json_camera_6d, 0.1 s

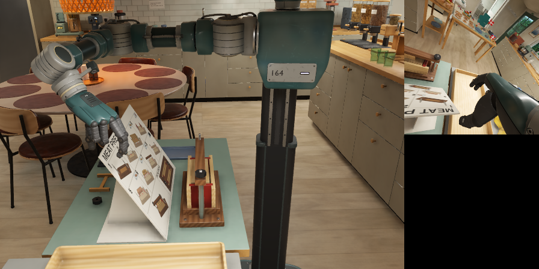R -226 31 809, 3 92 38, 91 14 -40, 73, tips 15 2 125, 24 91 125, 6 91 126, -10 40 66, -22 39 59. Base. Camera 622, -2 -92 -38
{"arm": {"position": [-0.226, 0.031, 0.809], "rotation": [0.424, -0.357, 0.832, 0.905, 0.140, -0.401], "gripper": 0.073, "thumb": [0.015, 0.002, 0.125], "index": [0.024, 0.091, 0.125], "middle": [0.006, 0.091, 0.126], "ring": [-0.010, 0.040, 0.066], "little": [-0.022, 0.039, 0.059]}, "base": [0.000, 0.000, 0.000]}

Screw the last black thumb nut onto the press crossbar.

{"arm": {"position": [-0.274, 0.018, 0.840], "rotation": [0.412, -0.363, 0.836, 0.911, 0.143, -0.387], "gripper": 0.073, "thumb": [0.014, 0.002, 0.125], "index": [0.024, 0.091, 0.125], "middle": [0.006, 0.091, 0.126], "ring": [-0.010, 0.040, 0.066], "little": [-0.022, 0.039, 0.060]}, "base": [0.000, 0.000, 0.000]}
